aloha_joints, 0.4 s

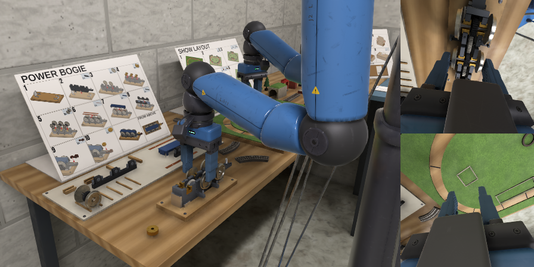R joints 39 -9 120 0 -112 1, 305 -400 117, 0 0 -100, -64 -77 0, 40. L joints -29 -16 117 0 -101 -77, 307 91 67, 0 -1 -100, -96 28 -1, 59. Torso joints 818. Base. Camera 33 772 460, 34 -86 -37, -93 -37 0
[-0.500, -0.271, 2.044, 0.003, -1.767, -1.351, 0.63, 0.687, -0.150, 2.098, 0.000, -1.948, 0.010, 0.42, 0.818, 0.000, 0.000, 0.000]

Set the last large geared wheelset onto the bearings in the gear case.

[-0.492, -0.257, 2.121, 0.003, -1.857, -1.360, 0.63, 0.687, -0.150, 2.098, 0.000, -1.948, 0.010, 0.42, 0.818, 0.000, 0.000, 0.000]
